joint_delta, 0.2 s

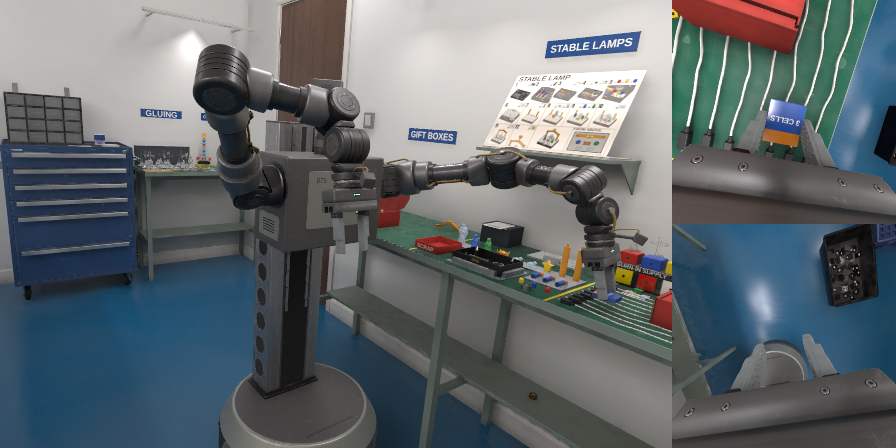R joints 138 31 -113 122 -71 24 -1, 468 -215 171, 21 0 -98, 0 -100 0, 50. L joints 107 27 -125 45 -64 23 -65, 737 417 46, 30 1 -95, 2 -100 0, 45. Torso joints 551. Base. Camera 1121 -776 418, -77 60 -23, 60 79 7

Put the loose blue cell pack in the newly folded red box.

R499500499499500500499500 L508501500503491504498496 B500500500
